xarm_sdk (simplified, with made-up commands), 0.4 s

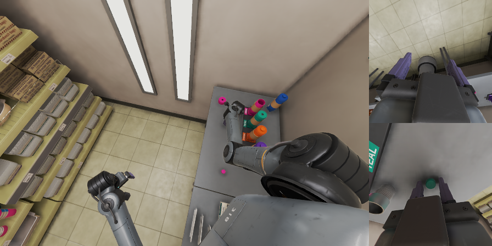R 275 -585 844, 0 0 -100, 19 98 0, 41. L 432 167 1010, 0 0 -100, 0 -100 0, 94. Base. Head -46 65. Camera 202 -43 1777, 29 -30 -91, -72 -70 0
right.set_servo_cartesian([275.1, -585.0, 843.6, 180.0, 0.2, 168.8])
right.set_gripper_position(372)
left.set_servo_cartesian([432.2, 166.8, 1009.5, 180.0, 0.0, 0.0])
left.set_gripper_position(850)
base.move(0.0, 0.0, 0.0)
head.move(-45.8, 65.2)

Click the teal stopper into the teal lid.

right.set_servo_cartesian([275.1, -584.8, 844.5, 180.0, 0.2, 168.8])
right.set_gripper_position(200)
base.move(0.1, 0.0, 0.0)
head.move(-45.7, 65.2)
